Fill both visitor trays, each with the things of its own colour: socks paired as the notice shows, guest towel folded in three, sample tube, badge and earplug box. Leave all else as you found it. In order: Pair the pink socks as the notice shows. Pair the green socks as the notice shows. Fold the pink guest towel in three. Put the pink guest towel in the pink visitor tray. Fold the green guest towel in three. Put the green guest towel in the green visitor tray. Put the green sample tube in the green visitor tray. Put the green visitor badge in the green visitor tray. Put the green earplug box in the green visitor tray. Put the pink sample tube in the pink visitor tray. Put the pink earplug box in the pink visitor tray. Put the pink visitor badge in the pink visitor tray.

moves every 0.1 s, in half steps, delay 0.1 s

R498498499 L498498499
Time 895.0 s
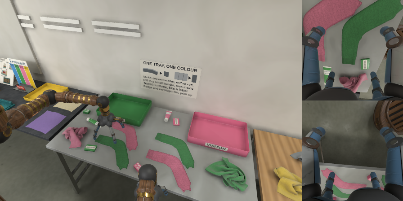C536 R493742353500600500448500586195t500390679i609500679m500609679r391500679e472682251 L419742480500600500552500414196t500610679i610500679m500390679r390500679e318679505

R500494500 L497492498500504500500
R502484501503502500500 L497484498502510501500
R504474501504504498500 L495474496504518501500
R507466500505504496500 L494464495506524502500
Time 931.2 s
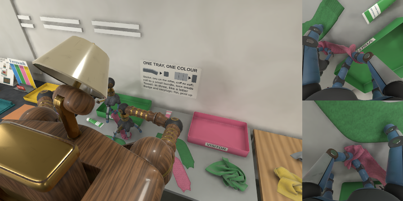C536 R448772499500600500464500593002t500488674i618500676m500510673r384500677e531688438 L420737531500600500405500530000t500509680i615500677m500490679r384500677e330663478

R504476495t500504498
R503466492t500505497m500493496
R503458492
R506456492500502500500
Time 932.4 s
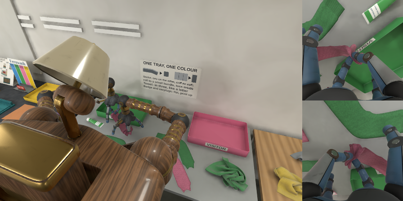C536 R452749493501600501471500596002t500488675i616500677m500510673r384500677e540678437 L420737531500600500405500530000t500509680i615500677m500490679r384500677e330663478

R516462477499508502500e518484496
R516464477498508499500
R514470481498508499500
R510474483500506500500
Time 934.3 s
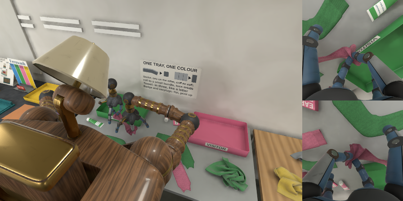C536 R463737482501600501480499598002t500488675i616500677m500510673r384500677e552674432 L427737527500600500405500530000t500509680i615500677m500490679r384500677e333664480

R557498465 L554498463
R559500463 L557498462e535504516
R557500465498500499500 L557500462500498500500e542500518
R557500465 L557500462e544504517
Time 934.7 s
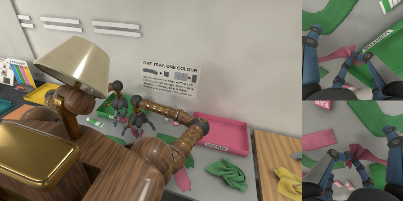C536 R476737475500600501479499598002t500488675i616500677m500510673r384500677e564675423 L439737519500600500405500530000t500509680i615500677m500490679r384500677e340664483

R559500463498498499500 L557500462e541508515
R559500463 L557498462500500497500e545504516
R560498465 L557498462e548506515
R559498463 L555498461500498500500e551506515
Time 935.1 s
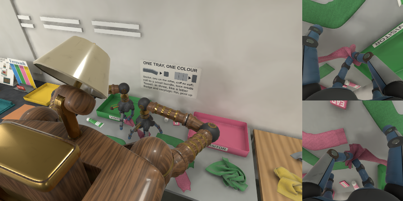C536 R488738467500600501478500598002t500488675i616500677m500510673r384500677e575676413 L451737511500600500404500529000t500509680i615500677m500490679r384500677e348665486

R557500465 L555500461
R557500465498498499500 L556500464
R557500465e541498446 L556500464
R557500465e540494445 L557498462
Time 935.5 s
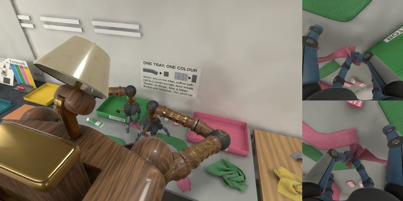C536 R501738460500600500477500597002t500488675i616500677m500510673r384500677e585676401 L464738503500600500404500528000t500509680i615500677m500490679r384500677e359666489

R556500464499498502500e537496443 L555498461501498498500
R557500465e533500440 L554500463
R557498465 L554500463
R556498464 L556500464
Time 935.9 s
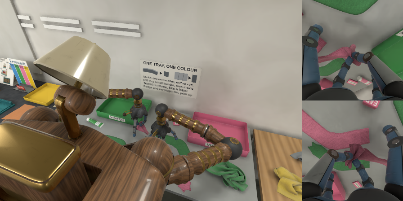C536 R514738452500600500476500597002t500488675i616500677m500510673r384500677e594676387 L476738495500600500404500527000t500509680i615500677m500490679r384500677e370666491

R556500464 L554500463e556500504
R556500467498498499500 L553498464500498500500e558500502
R555500465 L553498464e559502501
R556500464 L554500463e560502499
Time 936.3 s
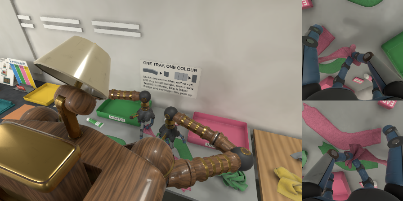C536 R527738444500600500475500597002t500488675i616500677m500510673r384500677e600676372 L489738487500600500403500526000t500509680i615500677m500490679r384500677e383667491

R557498465 L554500463e560506496
R555498465 L553498464e558502495
R555500465 L551500463500498497500
R555500465498498499500 L551500463
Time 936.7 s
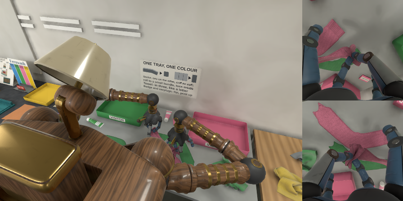C536 R540738437499600500475500597002t500488675i616500677m500510673r384500677e604675357 L501738479500600500403500526000t500509680i615500677m500490679r384500677e396667491

R555498465e509490440 L553500464
R555498465e507488439 L553498464
R553500467e506494437 L553498464500498500500
R548500471e502496450 L546500467
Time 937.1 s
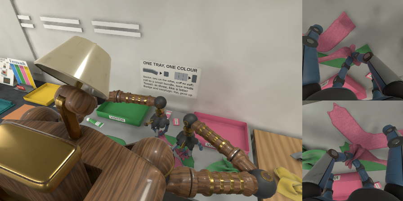C536 R553739429499600499474500597002t500488675i616500677m500510673r384500677e606673342 L514739471500600500403500525000t500509680i615500677m500490679r384500677e408667488

R540498475e502496457 L537500473
R528498481500498497500e500496473 L526498482501500498500
R519498487e500496483 L517498487
R507498493e501496491 L509498491
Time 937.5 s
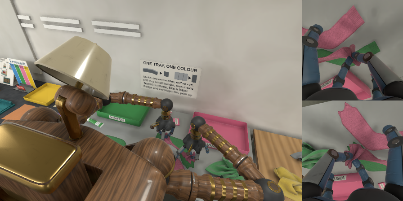C536 R562739424500600499474501596002t500488675i616500677m500510673r384500677e606672331 L522739466500600500403500524000t500509680i615500677m500490679r384500677e418667485

R500498497500500500500
hold
hold
hold
hold
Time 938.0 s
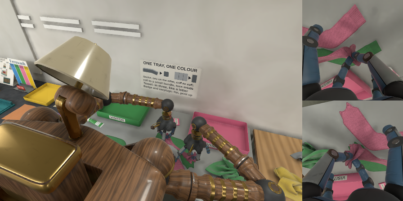C536 R562739424500600499473501596002t500488675i616500677m500510673r384500677e606671330 L523739465500600500403500524000t500509680i615500677m500490679r384500677e420667485

L496498499
R496498499 L494498501
hold
hold
L497498498
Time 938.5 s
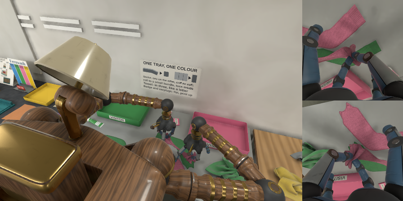C536 R562739424500600499473501596002t500488675i616500677m500510673r384500677e606671330 L522739465500600500403500524000t500509680i615500677m500490679r384500677e419667485

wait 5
R496504499 L498504499
R496510499 L498512499
R498516499 L497518500500498500500
R498520499502500501500 L497522500
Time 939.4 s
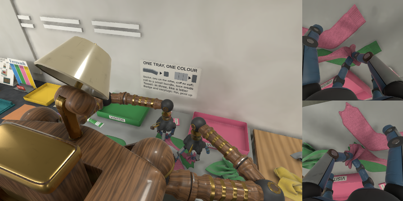C536 R562740424500600499473501596002t500488675i616500677m500510673r384500677e606672330 L522740465500600500403500524000t500509680i615500677m500490679r384500677e419668485

R497526498 L496526499
R497528498 L497528498
R494526495 L495528496e505512496
R490524493 L490526493e501508498
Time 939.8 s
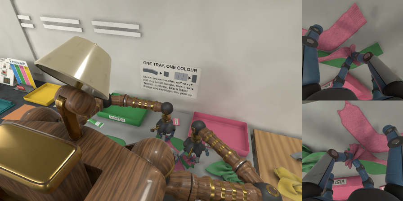C536 R562746424499600500474500596002t500488675i616500677m500510673r384500677e605676329 L522746466500600500403500524000t500509680i615500677m500490679r384500677e419672484

R485522487 L485522489
R480518483 L482518484
R478516482 L480516480500500500500
R480514480 L480516480
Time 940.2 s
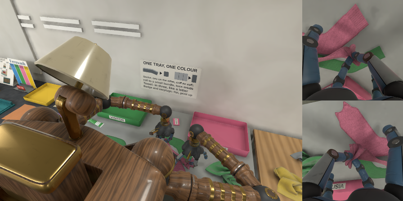C536 R559752421499600500473500596002t500488675i616500677m500510673r384500677e604680327 L520752464500600500403500523000t500509680i615500677m500490679r384500677e417674485

R481514482 L478514482
R481514482 L478514482
R478514482 L478516482
R478516482 L480516480
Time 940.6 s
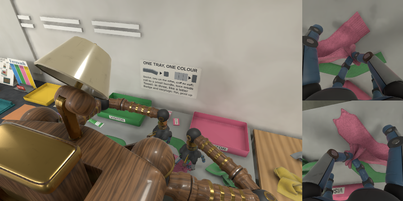C536 R555755417500600500474500596002t500488675i616500677m500510673r384500677e603682325 L516755460500600500403500523000t500509680i615500677m500490679r384500677e414677485

R480516483 L481516482
R481516482 L480516483
R481516482e497506493 L480518483e493506500
R480516483 L481516482
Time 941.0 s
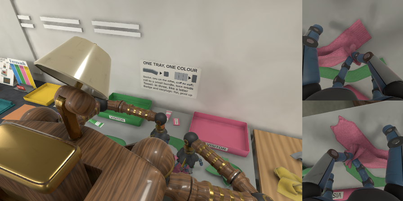C536 R551759414500600500473500596002t500488675i616500677m500510673r384500677e602685323 L512759456500600500403500523000t500509680i615500677m500490679r384500677e412680485

R482514484 L483514485
R485512487 L485512487
R487508491 L488508489
R490504493 L490506493
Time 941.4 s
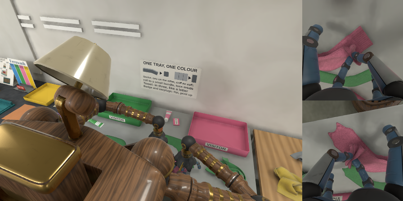C536 R548763411500600500473500596002t500488675i616500677m500510673r384500677e601687321 L508763453500600500403500524000t500509680i615500677m500490679r384500677e409682485

R495502496
hold
L498498499
hold
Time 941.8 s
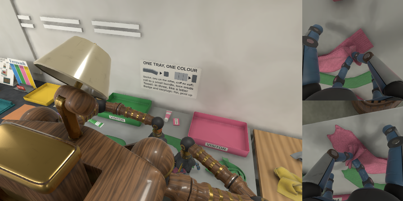C536 R547764410499600500474500596002t500488675i616500677m500510673r384500677e601688321 L507764452500600500403500523000t500509680i615500677m500490679r384500677e409682485

hold
R498502496 L497502498
R496506495 L497504498
R495510496 L495508496
R494512495 L494510495
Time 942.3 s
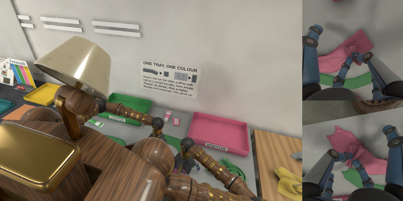C536 R547765409499600500473500596002t500488675i616500677m500510673r384500677e601688321 L507765452500600500403500523000t500509680i615500677m500490679r384500677e409683485

R495514494501500498500 L494512495
R495514494 L494514495
R494516495 L492514494
R494514495 L494512495
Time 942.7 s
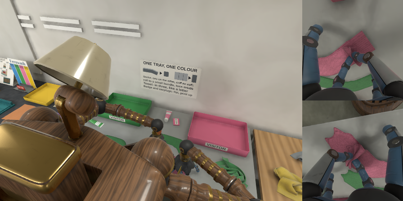C536 R546769408500600500473500596002t500488675i616500677m500510673r384500677e600690320 L506768451500600500403500523000t500509680i615500677m500490679r384500677e408685484

R495510496 L495508496
R495506496 L497504498
hold
hold
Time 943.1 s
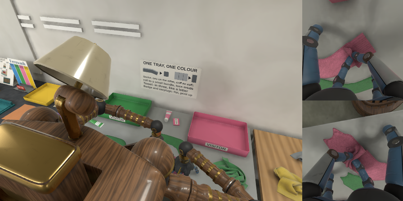C536 R545771408500600500473500596002t500488675i616500677m500510673r384500677e599691319 L506770450500600500403500523000t500509680i615500677m500490679r384500677e408686484

R498498499
hold
Rt500504498 L497500498m500539467
R498498496t500496500i508500497m500502500r492500496 L494500498t500481486i508500496m500526478r492500496
R499498494t500481503i520500489m500519504r481500489 L493500500t500508497i517500491m500499493r481500489
R500498493t500476503i523500486m500530505r477500486 L493498500t500521500i526500484m500479499r477500486
R500498493t500475503i518500488m500529505r480500487 L493498500t500522501i518500489m500475501r480500487
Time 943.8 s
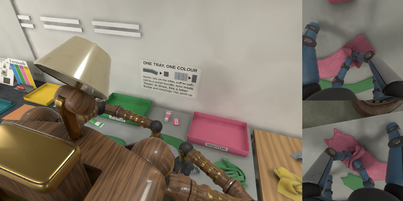C536 R546771407500600500473500596020t500478676i628500671m500518675r373500671e599691319 L505770450500600500403500524002t500511677i626500672m500490676r373500671e407686484

R500498493t500485502i514500489r486500490 L492498501t500521501i514500489m500475504r486500490
R499500492m500510502r491500493 L492498501t500509500i508500493m500488502r491500493
R497500493m500506501 L492498501t500503500m500497501
R499498494r498500498 L490500500m500501501
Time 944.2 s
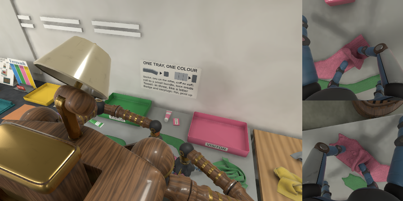C536 R546771406500600501473499596062t500459679i645500659m499541678r355500659e599691317 L504770451500600500403500524050t500535678i644500659m500465678r355500658e406686484

R500500493m501504501 L490500500
R500502493 L492500501
R500502493 L493500500
R499502492 L493500500
